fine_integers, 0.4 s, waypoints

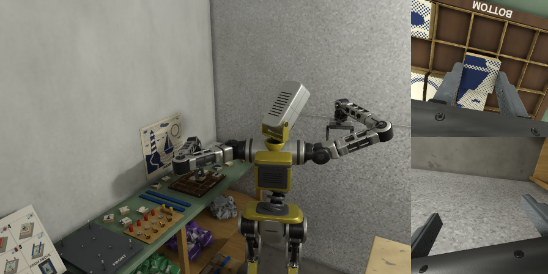R 313 -344 235, 0 0 -100, 0 100 0, 110. L 125 433 56, -5 -15 -99, -94 34 0, 45. Base. Camera -1494 -64 920, 90 25 -35, 25 -97 -6
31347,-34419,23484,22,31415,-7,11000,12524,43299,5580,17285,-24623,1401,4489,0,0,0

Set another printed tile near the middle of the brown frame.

31341,-34422,23492,20,31415,-4,11000,12474,43229,4129,17318,-24621,1420,3488,-4,0,0
